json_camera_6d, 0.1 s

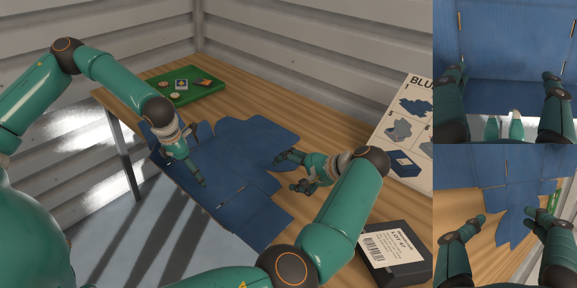R 195 83 741, -49 18 85, -48 -87 -9, 66, tips 0 -42 146, 12 41 147, -12 41 147. L -90 73 789, 17 62 76, 69 48 -54, 126, tips 0 75 145, 12 -74 147, -12 -74 146. Base. Camera 1424, 0 -76 -65
{"right": {"position": [0.195, 0.083, 0.741], "rotation": [-0.729, 0.449, -0.518, -0.478, -0.874, -0.085], "gripper": 0.066, "thumb": [0.000, -0.042, 0.146], "index": [0.012, 0.041, 0.147], "middle": [-0.012, 0.041, 0.147]}, "left": {"position": [-0.090, 0.073, 0.789], "rotation": [0.702, -0.622, 0.345, 0.690, 0.477, -0.544], "gripper": 0.126, "thumb": [0.000, 0.075, 0.145], "index": [0.012, -0.074, 0.147], "middle": [-0.012, -0.074, 0.146]}, "base": [0.000, 0.000, 0.000]}

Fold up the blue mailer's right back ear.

{"right": {"position": [0.194, 0.086, 0.744], "rotation": [-0.729, 0.448, -0.518, -0.478, -0.874, -0.084], "gripper": 0.062, "thumb": [0.000, -0.038, 0.146], "index": [0.012, 0.038, 0.147], "middle": [-0.012, 0.038, 0.147]}, "left": {"position": [-0.091, 0.081, 0.796], "rotation": [0.702, -0.623, 0.345, 0.690, 0.477, -0.545], "gripper": 0.126, "thumb": [0.000, 0.075, 0.145], "index": [0.012, -0.074, 0.147], "middle": [-0.012, -0.074, 0.146]}, "base": [0.000, 0.000, 0.000]}
